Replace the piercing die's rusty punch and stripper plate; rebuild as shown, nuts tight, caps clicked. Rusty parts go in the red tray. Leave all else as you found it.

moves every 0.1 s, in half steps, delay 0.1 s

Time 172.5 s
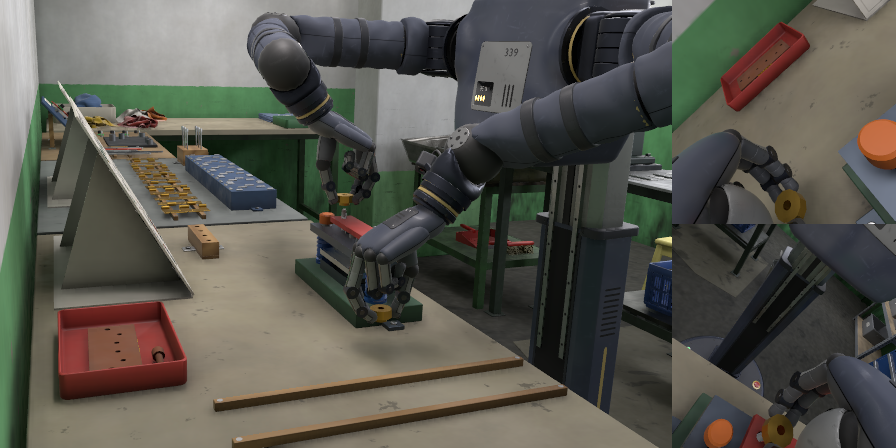C514 R509555525500600500594500535019t515529624i524563626m506563625r490543556l478542551e476496589 L521577464500600500596500528020t515471624i523435625m506437625r490460561l479461555e604499426

R499498503 L498416550500498500500t501486496l500500498e482462503
L497424563500498500500t501484495i499506498m500508497r500499498l500499498e463464506
L497434570500496500500t501483495i499507498r500499498e446466510
L497446580500496500500i499508498l500499499e430466512
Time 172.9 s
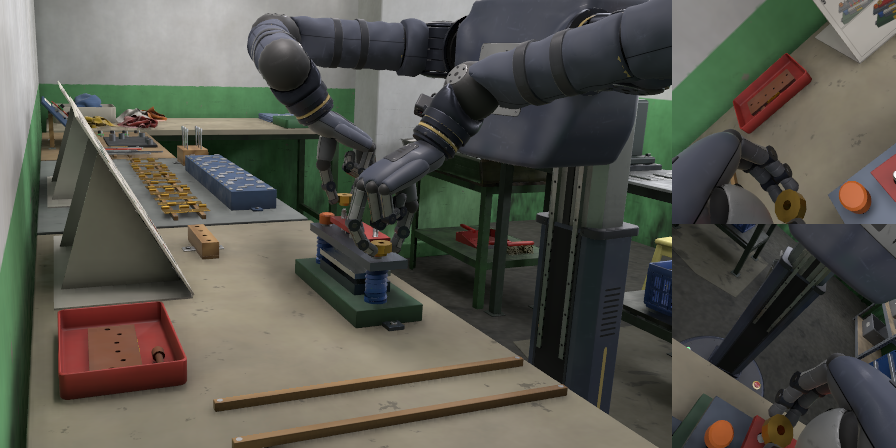C514 R509556526500600500594500535019t515529624i524563626m506563625r490543556l478542551e476497590 L521559476500600500595500530019t515471624i523435625m506437625r490460558l479460552e601490427

R500500500 L499460586502496499500m499509497r500499499l500499499e412466524
L498476582501496497500
L497488570499496498500
L499510544r499499499l500499499
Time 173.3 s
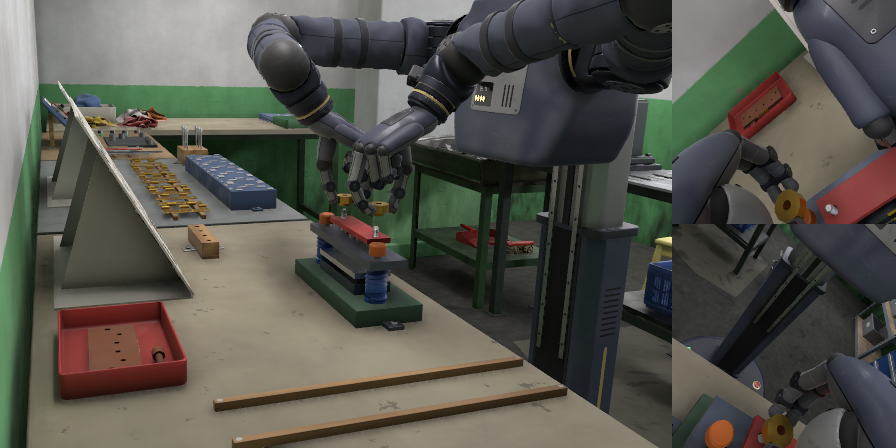C514 R509556526500600500594500535019t515529624i524563626m506563625r490543556l478542551e476497590 L520551494500600500594500534019t515470624i524435625m506437625r490459557l478459551e583483432

L499528520
L501522504
L502506499501500502500
hold
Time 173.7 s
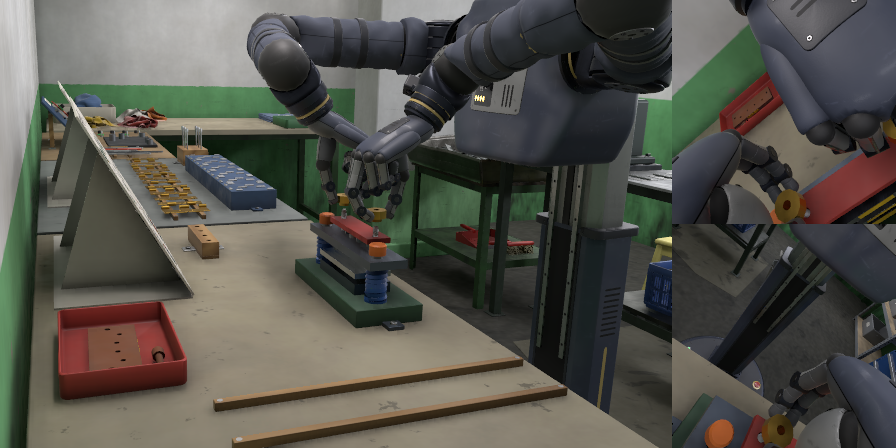C514 R509555526500600500594500535019t515529624i524563626m506563625r490543556l478542551e476496590 L520555498500600500594500534019t515470624i524435625m506437625r490458556l478458551e574485435

L499500503
hold
L500500500
R500504500502500499500 L499504498499500498500
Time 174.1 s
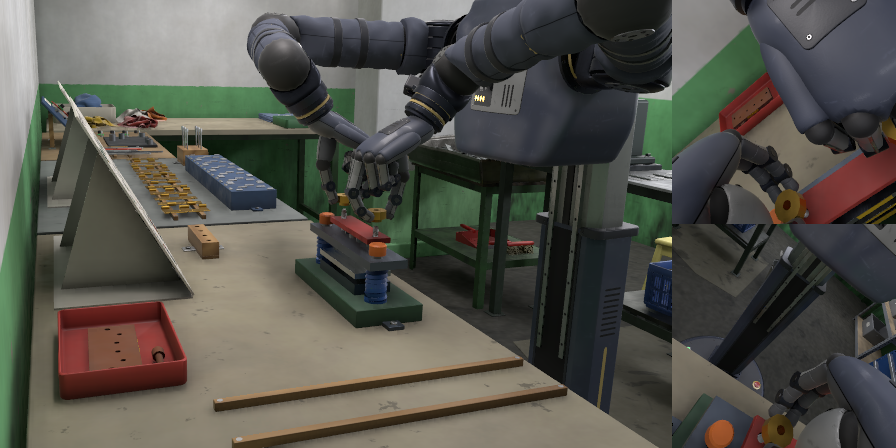C514 R509555526500600500594500535019t515529624i524563626m506563625r490543556l478542551e476496590 L520555498500600500594500534019t515470624i524435625m506437625r490458556l478458551e575486435

R500510500505500497500 L499510498497500499500
R500512500 L500512500497500499500
R500510500 L500510500
R500506500
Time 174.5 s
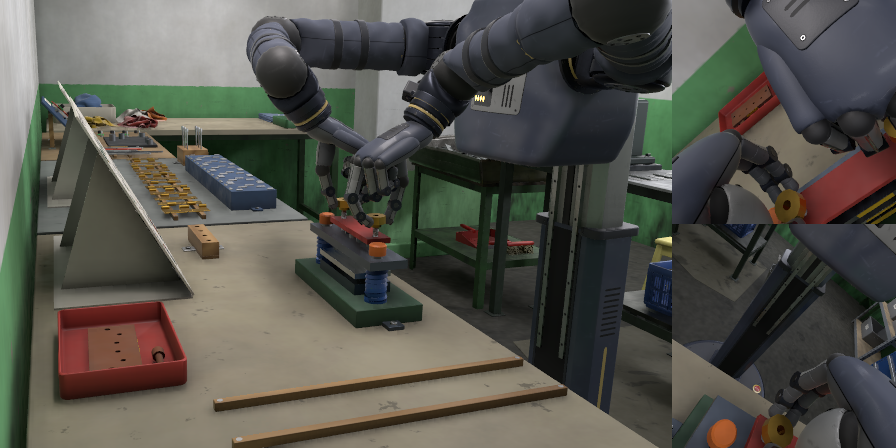C514 R509558526502600502594498535019t515529624i524563626m506563625r490543556l478542551e476498589 L520558498501600499594500534019t515470624i524435625m506437625r490458556l478458551e573487435

L501502502
hold
hold
R500506500498506501500 L500506500501506502500
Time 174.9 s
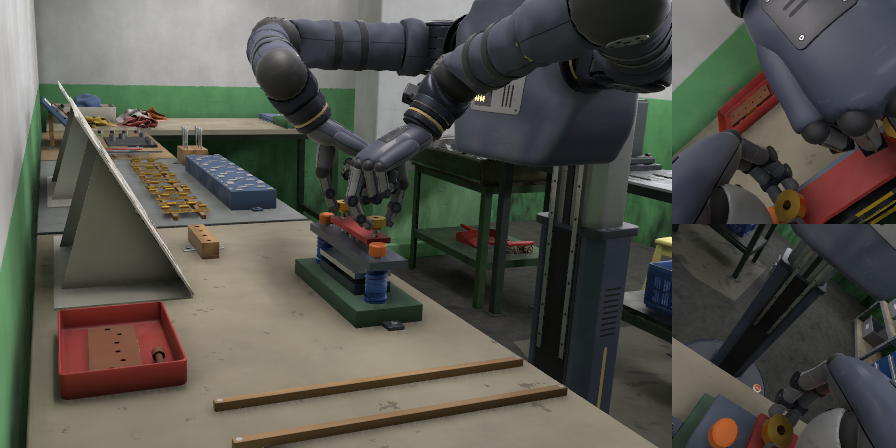C514 R509558526502600502594498535019t515529624i524563626m506563625r490543556l478542551e476498589 L520558498501600499594500534019t515470624i524435625m506437625r490458556l478458551e573487435

R501512502495514503500 L500512500503512501500
R501508502497522502500 L502508499503520501500
R500502500498532501500e493496529 L500502500501532502500e535490488
R500502500500556500500 L498502501500556500500
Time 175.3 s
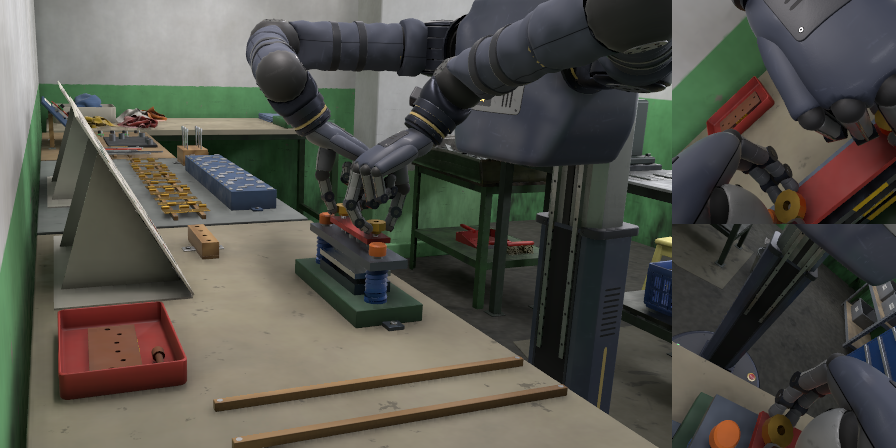C514 R509560526500600500598500522019t514529624i524563626m506563625r490543556l478542551e475499592 L520560498500600500597500522019t515471624i523436625m506438625r490458556l478458551e577488433

R498502501500576500500e489494568 L498502501501578497500t500484495r500499500
R498502501500580500500 L500502500502582499500
R498502501500578500500e497484566 L501502502502578499500e532462500
R498500501499568498500 L500502500500568500500e506450513
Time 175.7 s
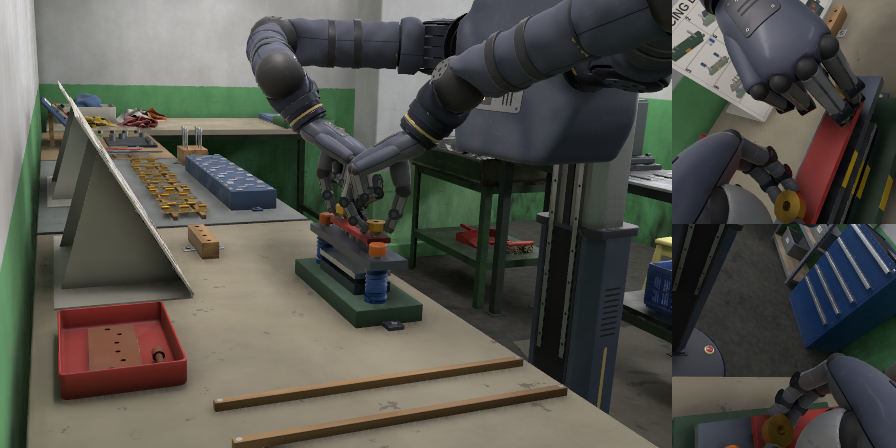C514 R509560526500600501595500467019t514529624i524563626m506563625r490543556l478542551e474497605 L520560498501600500594499467019t515471624i523436625m505438625r490457556l478458551e588484430

R497500499497556499500 L498502501501556502500
R499502498500548500500 L499502498502548499500
R500502500500546500500 L499502498502546499500e494508499
R499502498500550500500e505456518 L497502499500550500500e501552484
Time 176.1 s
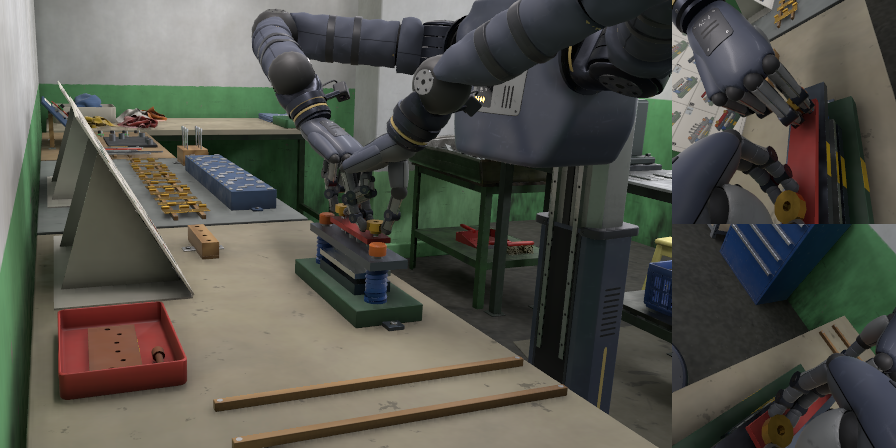C514 R509560526500600500573500431019t514529624i524563626m506563625r490543556l478542551e474494614 L520560498500600500573500431019t515471624i523436625m505438625r490457556l478458551e588474432

R499502498501554502500 L499502498500554500500e500574483
R498502501500556500500e511434502 L498502501500558500500e492574488
R498500501499540498500 L498500501500542500500
R500500500500516500500 L500500500
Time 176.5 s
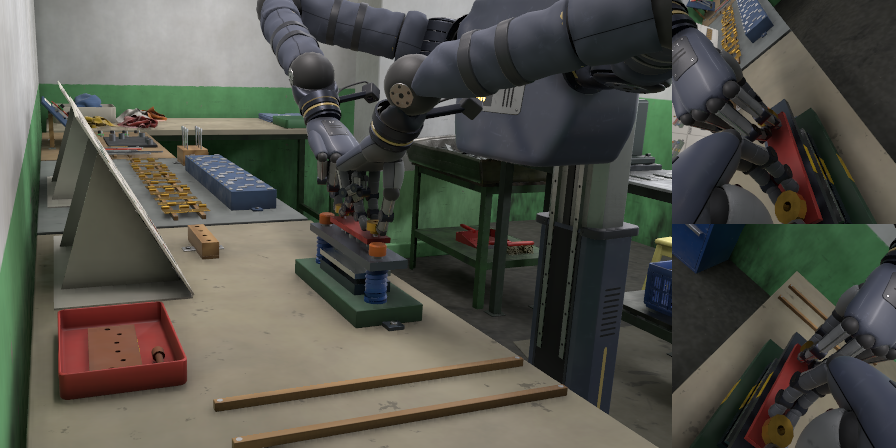C514 R509560526500600500540500408019t514529624i524563626m506563625r490543556l478542551e476482617 L520560498500600500540500409019t515471624i523436625m506438625r490457556l478458551e588488430

hold
R498502501
hold
Rt502515496i499490497m500495499 L498502501t499485496i499506498m500507497
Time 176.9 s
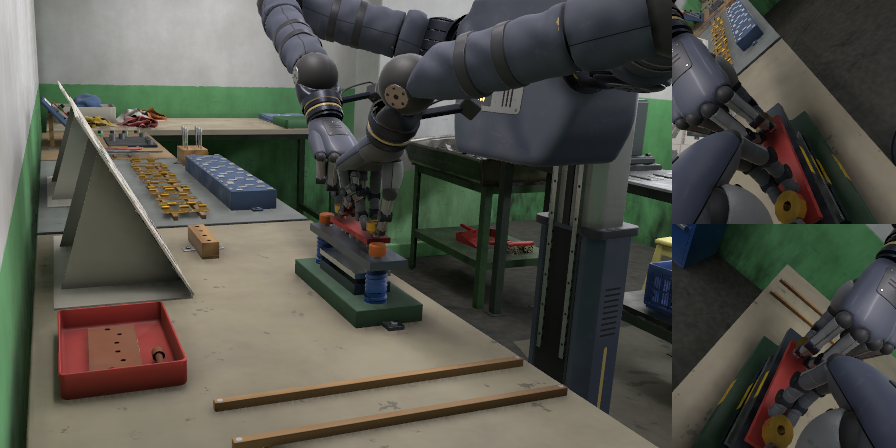C514 R509560526500600500537500407019t514529624i524563626m506563625r490543556l478542551e476479617 L520560498500600500537500407019t515471624i523436625m506438625r490457556l478458551e587489429

Rt501507498i500495498m500498499 L498500501500502500500t500493498i500503499m500503498
R500500500t500499500i500501500m500501500 Lt500501500i500499500m500499500
Rt500498500i499502500m500502500 Lt500502500i500498500m500498500
Rt500497500i499503500m500503500 Lt500502500i500497500m500497500
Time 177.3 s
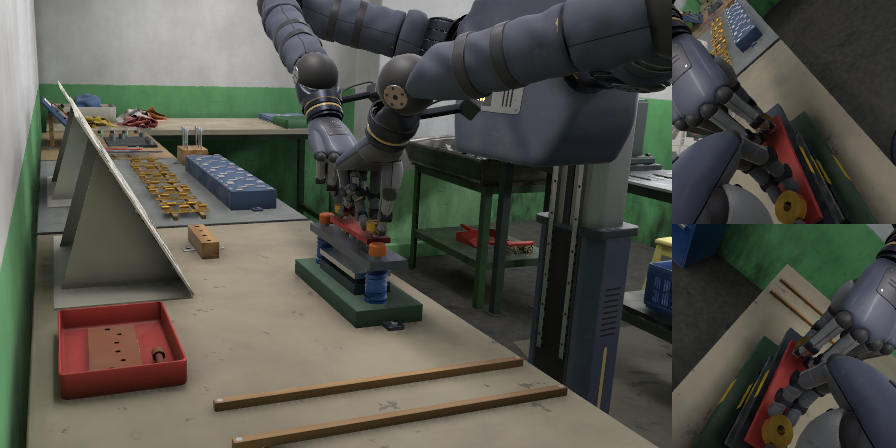C514 R509560526500600500537500407022t514527624i524564626m506564625r490543556l478542551e476479617 L520560498500600500537500407022t516473624i524435625m506437625r490457556l478458551e587490430

R511500516t500497500i500504500m500504500 L507498514t500503500i500496500m500496500
R526498538t500496500i500505500m500505500r500499502l500499502 L517498535t500503500i500497500m500496500
R510498529t501498500r500498506l500499503 L507498527t500502499
R478500503r500499504l501497504 L485500506
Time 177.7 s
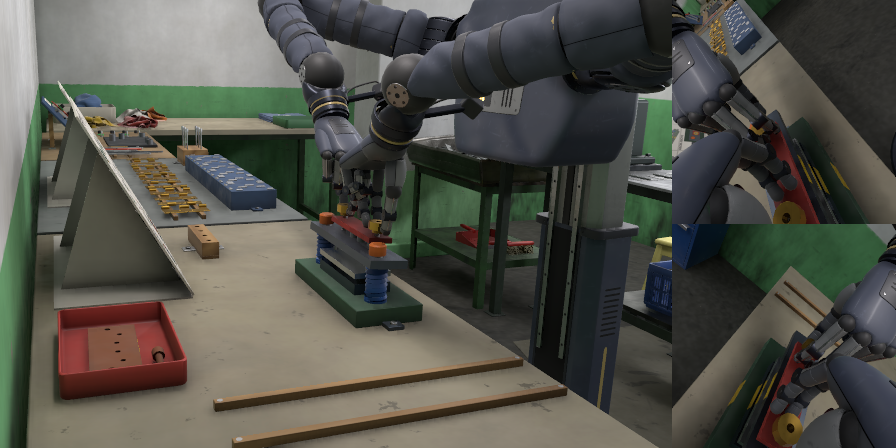C514 R512559530500600500537500407033t514524624i524569626m506574627r490543557l478541552e477479620 L521560502500600500537500407034t514482625i524431625m506433625r490457556l478458551e586489430

R455500487m501494498r500497504l501499505e499506498 L468500493t502495499
R444502483m500492498r500498504l500500503 L462500490t501493499
R466502472500502500500i499496499m500492497l500500503 L471500472t498491499
R505502458t500501500i499492499m500498500 L491500452t498490499
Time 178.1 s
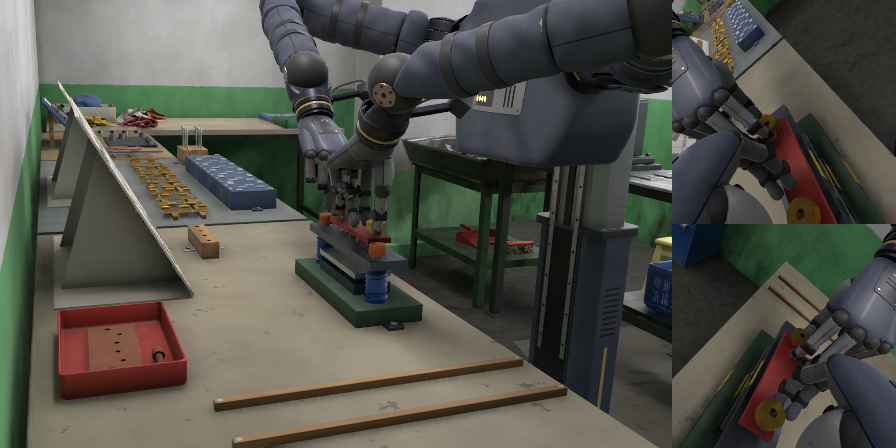C514 R504559527500600500537500407034t515523624i524575626m507570625r490539563l478540557e476480620 L516559499500600500537500407034t517481624i523431625m506432625r490457556l478458551e583490431

R532500468m500501500r500500502 L521500464t499496500m500498500r500501502l500501501
R540498494i500499500m500502501l500500501e504478481 L543500495t499500500r500501504l501502505
R540498512i500501500r500501501e506476491 L553500517t500502501i500501500
R540500516t503502500r500501501 L559502522
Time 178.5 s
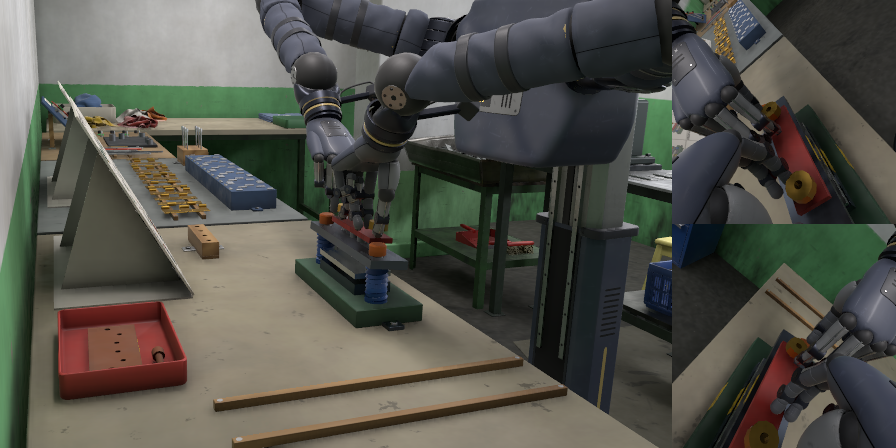C514 R509560522500600500537500407033t510521624i524568625m507570625r490539565l478539559e476478613 L520559495499600500537501407033t515475624i523424626m506431625r490458559l478460554e589491429

R530498530t508504500 L532500529i501508499r500500502l500500502
R513498547t509507500 L497500541m501505499e458486510
R482500534t503504500 L470500530i500501500r500500502l500500502
R457502505t499500500 L460502506i500499500r500500502
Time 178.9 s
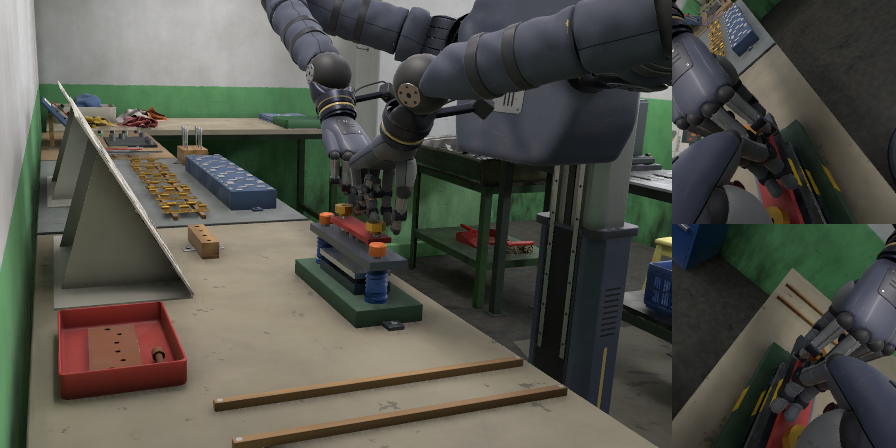C514 R514559530499600500537500407030t517524624i524569625m507570625r490540566l478539559e477476617 L524559502499600500536500407030t515476625i524432625m506430625r490458562l478460556e589490429

R447502486 L459502490r500500502l500500502
R440504480m498493499 L457500483t495497499i500499500
R464504469m499491498 L467502469t490494499r500501501
R503504459i498493499m500497499 L487502453t491491498r500501501l501501501
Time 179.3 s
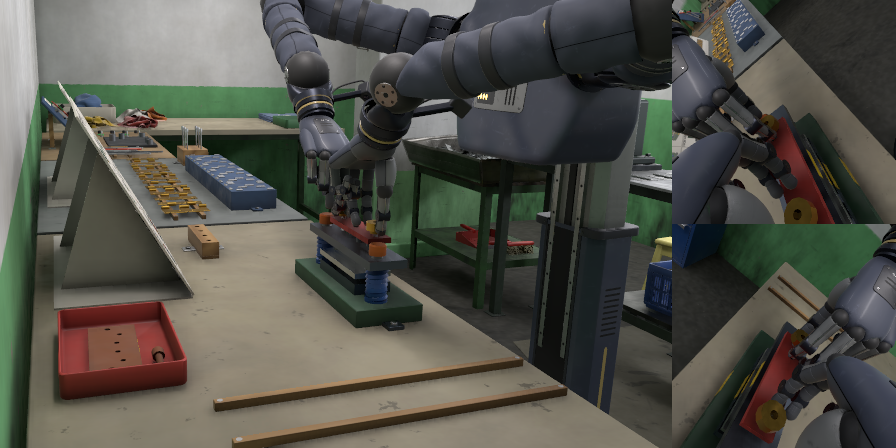C514 R504559526500600500537500407034t515524624i525574626m506570625r490540566l478539559e476479620 L516559499500600500537500407035t518481625i524431625m506431625r490458564l478460558e583491431

R531500471m500501500e503480452 L518500466t498497499
R540496494i500499500m500501500e507476478 L544498497t501500500r500501501e533494492
R541496510i500501500e505478494 L555498516500500500500e530488494
R540498516e504482492 L558500521r500500501e534492493
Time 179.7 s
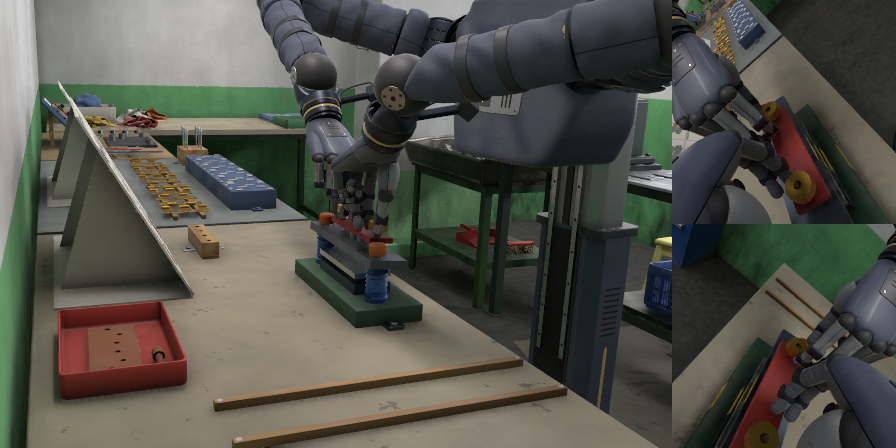C514 R509560522499600500537500407033t510521624i523569625m506569625r490540566l478539559e476476612 L520560495499600500537500407033t514475624i523424626m506431625r490460565l479461559e589492429

R529500531t508505500e505488514 L532500529i500508499m501501500
R511498548t508508499e504496548 L497502541i500503500m501505499
R485498535t503504499 L472500529t501500500i499500500
R459502504t499500500 L460500506i500499500
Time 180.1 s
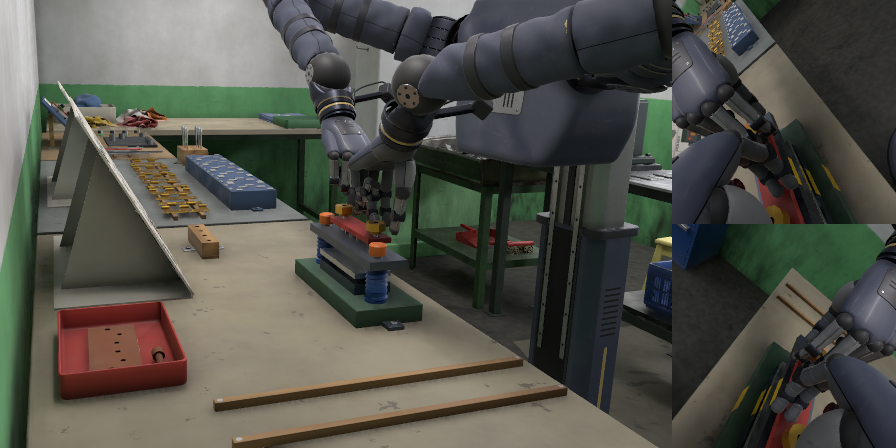C514 R514559530500600500537500407030t516525624i523570625m506569625r490540566l478539559e478474616 L523560502500600500537500407030t514476624i524431625m506430625r490460566l479461559e589490429

R445504484m500499500 L460500491
R440504480 L458500485t495498500
R465504471m499493499 L467502469t491494500
R503504459i499494499e500488447 L487502453t492492499
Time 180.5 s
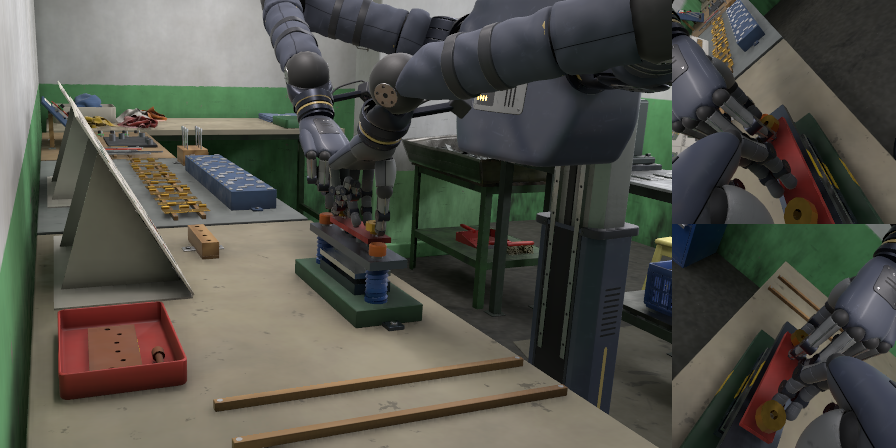C514 R504559526500600500537500407034t515524624i524574626m507570625r490540566l478539559e477478619 L516560499500600500537500407035t518481625i524430625m506430625r490460566l479461559e583491431

R531500471i500497500m499500500 L518500466t498497499
R540496494i500499500m500501500 L545498495t501500500e532494493
R541496510 L555498516e530490494
R540500516i500501500e502492496 L556502522e535494495
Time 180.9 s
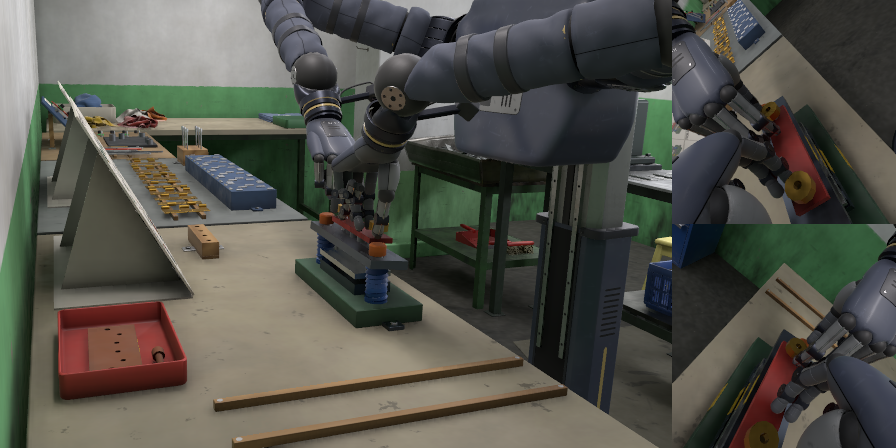C514 R509560522499600500537500407034t510521624i524569625m506570625r490540566l478539559e477474611 L520560495499600500537500407034t514476624i523424626m506430625r490460566l479461559e589492429

R530500530t507505500e498516526 L530500530i500508499
R511498548t508508500 L497500541i500503500
R482500534t503504500 L472500529i500501500
R459502504t500501500 L462500505i500499500
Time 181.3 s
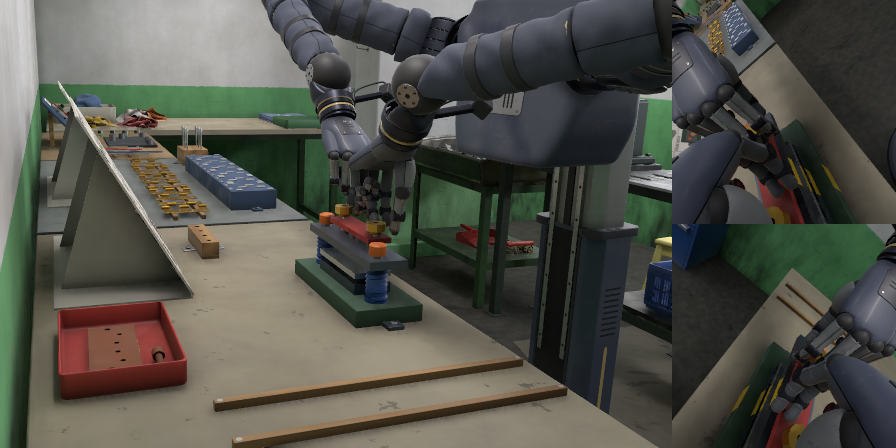C514 R513560530500600500537500407030t516525625i524570625m506570625r490540566l478539559e477475617 L523560502500600500537500407030t515476625i524431625m506430625r490460566l479461559e589491429

R445502484t499499500 L460502488
R440504480m499493499 L455502485
R465504471i499497500m499492498e496506481 L465502471t491494499e494502499
R502504460i499493499m500498499e498488448 L488500455t492492498e524504493
